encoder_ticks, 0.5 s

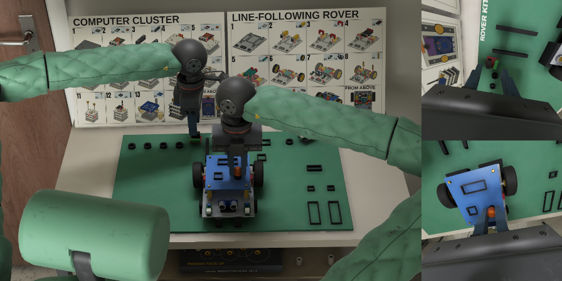R joints 107 43 -93 120 -75 92 -115, 632 -110 102, 0 0 -100, 20 -98 0, 16. L joints 109 28 -105 92 -74 84 -22, 823 41 67, 0 0 -100, -99 -12 0, 42. Torso joints 467. Camera -555 -355 1190, 75 19 -64, 21 -98 -4
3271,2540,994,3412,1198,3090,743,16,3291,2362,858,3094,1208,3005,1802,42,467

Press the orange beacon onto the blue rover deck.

3270,2540,995,3413,1198,3090,743,0,3276,2364,855,3100,1197,2989,1807,42,467
